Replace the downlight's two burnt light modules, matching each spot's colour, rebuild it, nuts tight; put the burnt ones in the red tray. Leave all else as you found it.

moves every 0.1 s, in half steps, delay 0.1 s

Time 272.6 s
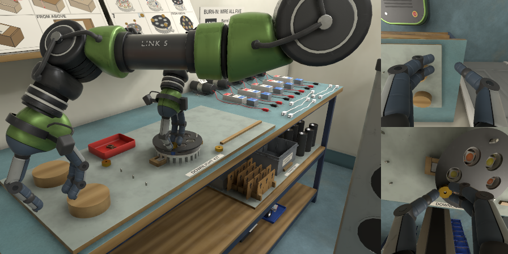C522 R484586433503600503550496587016t500482644i512515646m488515646e574504434 L439571351500600500429500430036t500527646i512474647m488474646e535502344

R498496501499600507500t500503499i500498499m500497499
R499494498t500499500i500501500m500501500
Rt500498500i500502500m500503500
Ri500502500
hold
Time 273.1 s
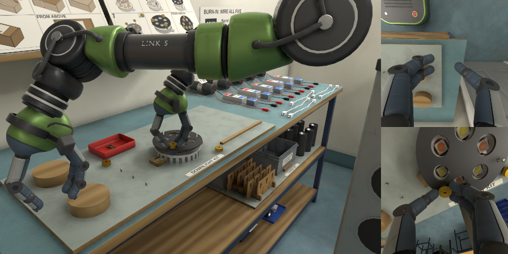C522 R484586433502600501592498539019t500480644i512517646m488516646e582505433 L440571351500600500429500430036t500527646i512474647m488474646e535502344

R500498500500496500500t500501500
R502500499500466500500
R502500499500426500500
R504500498500390500500
R504498498500366500500
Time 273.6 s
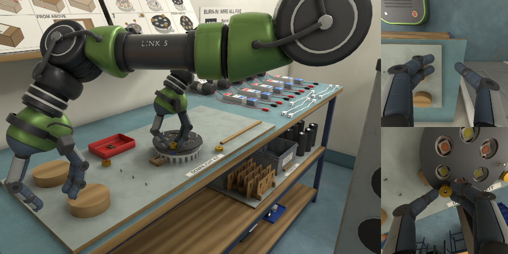C522 R484585433502600502585498552020t500481644i512519646m488518646e581505433 L439571351500600500429500430036t500527646i512474647m488474646e535502344

R502498499499352498500
R502498499499344498500
R504498498499342498500
R504496498499342498500t500501499
R506496499498342496500
